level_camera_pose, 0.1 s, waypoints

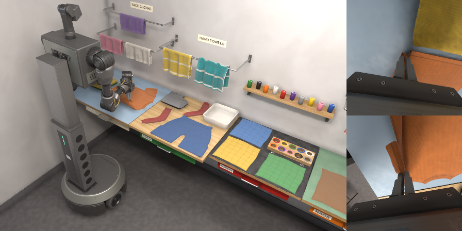R -330 1234 1885, 0 100 0, 57 0 82, 4. L -576 1287 2090, 0 100 0, 58 0 82, 4. Base. Camera 2112, 2 60 80, 100 -3 0
R418809721500600500557500582004 L356822772500600500558500582004 B500500500

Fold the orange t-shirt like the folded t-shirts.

R421807727500600500558500582006 L357821774500600500558500581006
